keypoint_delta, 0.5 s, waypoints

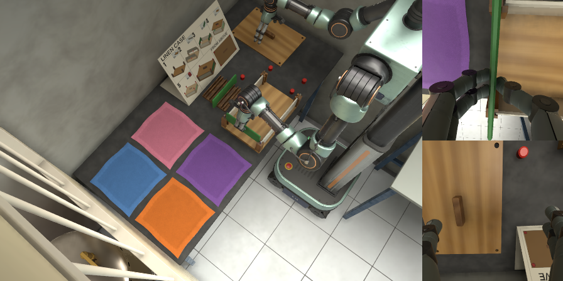R 234 1405 1143, 0 100 0, -62 0 -79, 126, tips 0 -75 146, 12 74 147, -12 74 147. L 107 1421 648, -4 100 -5, 63 7 77, 2, tips 0 10 145, 12 -9 146, -12 -9 146. Base. Camera 2368, -2 93 38, 100 2 0

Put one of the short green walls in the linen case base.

R500500500500500500500500500 L500509500497499496503500503t500477487i500519491m500520490
